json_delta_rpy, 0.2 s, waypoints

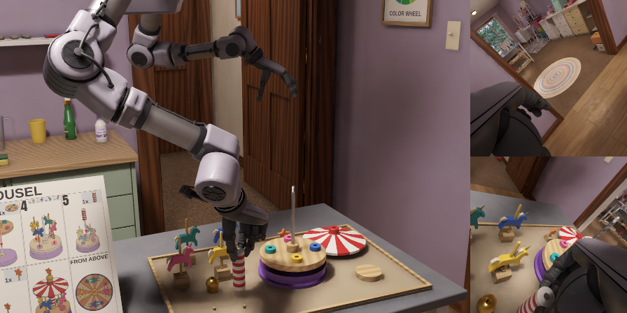R 189 -376 109, -4 2 -100, 59 80 0, 18, tips 14 27 124, 22 61 126, 5 59 125, -12 43 56, -28 40 51. L 360 352 311, 8 0 -100, -100 -2 -8, 96, tips 15 12 123, 26 -105 124, 5 -106 125, -16 -106 122, -40 -102 103. Base. Camera 139 -1402 612, 4 96 -28, 100 -5 -2

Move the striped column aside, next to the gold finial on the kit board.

{"right": {"position": {"x": 3.1, "y": -0.5, "z": -10.0}, "rotation": {"roll": -0.2, "pitch": 0.0, "yaw": -0.1}, "grip": 0.03, "thumb": {"thumb_x": 2.2, "thumb_y": 16.9, "thumb_z": -4.1}, "index": {"index_x": -1.0, "index_y": -9.8, "index_z": -2.9}, "middle": {"middle_x": 0.0, "middle_y": -6.9, "middle_z": -3.2}, "ring": {"ring_x": 0.2, "ring_y": 0.1, "ring_z": 0.0}, "little": {"little_x": 0.3, "little_y": -0.3, "little_z": 0.4}}, "left": {"position": {"x": -0.6, "y": -0.4, "z": -0.3}, "rotation": {"roll": -0.1, "pitch": 0.1, "yaw": 0.0}}, "base": {"forward": 0.1, "left": 0.0, "turn_left": 0.0}}
